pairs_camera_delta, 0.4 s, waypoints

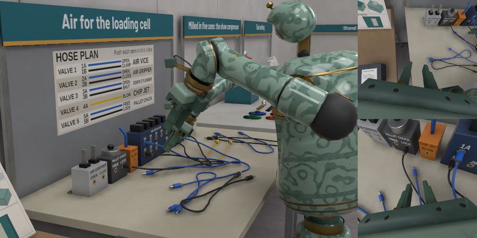R -44 108 1643, -55 83 5, -20 -19 96, 28. L -13 13 1086, -43 73 53, 66 -15 74, 28. Base. Camera 532, 0 -98 -20

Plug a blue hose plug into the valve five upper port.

R: position x=-59 y=+78 z=-4 rotation rx=+0.0 ry=-0.6 rz=+0.1 | L: position x=+0 y=+0 z=+0 rotation rx=+0.0 ry=+0.0 rz=-0.1 | base forward=+0 left=+0 turn_left=+0.0
